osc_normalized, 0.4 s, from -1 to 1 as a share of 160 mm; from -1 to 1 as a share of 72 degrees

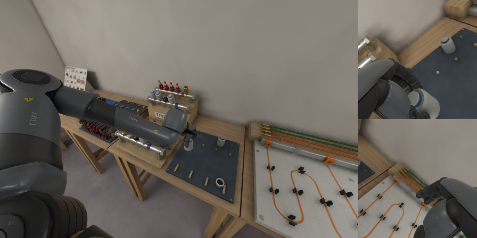R 401 -365 403, -1 0 -100, 100 0 -1, 96, tips 17 -13 122, 29 106 123, 6 107 125, -18 107 121. L 533 142 140, 0 0 -100, -100 7 0, 36, tips 16 -21 124, 26 -74 125, 6 -74 125, -13 -41 57. Base. Head 22 36. Camera 132 32 573, 75 30 -58, 37 -93 0

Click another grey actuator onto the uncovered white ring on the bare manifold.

[0.000, 0.000, 0.000, 0.000, 0.000, 0.000, -1.00, 0.000, 0.000, 0.000, 0.000, 0.000, 0.000, 0.000, 0.000, 0.000, 0.000, 0.000, 0.000, -0.052, 0.527, 0.278, 0.000, 0.000, 0.000, 0.55, 0.000, 0.000, 0.000, 0.000, 0.000, 0.000, 0.000, 0.000, 0.000, 0.000, 0.000, 0.000, 0.000, 0.000, 0.000, 0.000, 0.000]
